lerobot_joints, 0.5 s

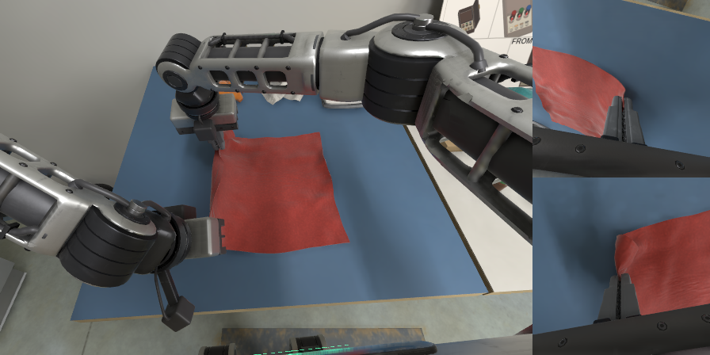R joints 81 -5 -98 61 74 -81 -109, 501 63 122, 17 -8 -98, -4 -100 8, 2. L joints 98 29 -133 143 31 -61 131, 285 70 121, 35 -27 -90, 8 96 -26, 2. Torso joints 436. Base. Head -5 55. Camera 112 -6 538, 57 -5 -82, -9 -100 0
{"right_j1.pos": 80.9, "right_j2.pos": -5.4, "right_j3.pos": -97.6, "right_j4.pos": 61.2, "right_j5.pos": 74.3, "right_j6.pos": -80.6, "right_j7.pos": -108.7, "right_grip.pos": 2, "left_j1.pos": 97.6, "left_j2.pos": 29.3, "left_j3.pos": -132.6, "left_j4.pos": 142.9, "left_j5.pos": 31.3, "left_j6.pos": -60.9, "left_j7.pos": 131.0, "left_grip.pos": 2, "t1.pos": 436.1, "forward.pos": 0.0, "left.pos": 0.0, "turn_left.pos": 0.0, "pan.pos": -5.0, "tilt.pos": 54.9}

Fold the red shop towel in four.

{"right_j1.pos": 77.3, "right_j2.pos": -8.5, "right_j3.pos": -100.8, "right_j4.pos": 58.6, "right_j5.pos": 69.9, "right_j6.pos": -71.9, "right_j7.pos": -106.0, "right_grip.pos": 2, "left_j1.pos": 86.5, "left_j2.pos": 44.7, "left_j3.pos": -133.8, "left_j4.pos": 140.8, "left_j5.pos": 17.8, "left_j6.pos": -54.8, "left_j7.pos": 119.8, "left_grip.pos": 0, "t1.pos": 436.1, "forward.pos": 0.1, "left.pos": 0.0, "turn_left.pos": 0.0, "pan.pos": -5.0, "tilt.pos": 54.9}
